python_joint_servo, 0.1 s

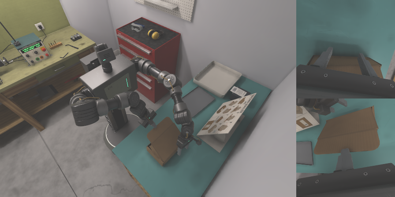R joints 130 11 -111 116 -54 3 17, 506 -18 221, 39 24 -89, 6 -97 -24, 0. L joints 102 -2 -122 48 -51 29 -32, 719 32 90, 20 -27 -94, -10 -96 25, 69. Torso joints 659. Base. Camera 823 -353 1098, -45 42 -79, 71 70 -3
right.servo_j([2.265, 0.195, -1.938, 2.033, -0.935, 0.052, 0.295])
right.gripper.move(0.000)
left.servo_j([1.785, -0.033, -2.125, 0.830, -0.894, 0.514, -0.563])
left.gripper.move(0.069)
torso.move(0.659)
base.move(0.000, 0.000, 0.000)

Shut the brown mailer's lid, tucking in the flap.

right.servo_j([2.260, 0.195, -1.940, 2.040, -0.933, 0.035, 0.299])
left.servo_j([1.746, -0.076, -2.086, 0.875, -0.886, 0.415, -0.496])
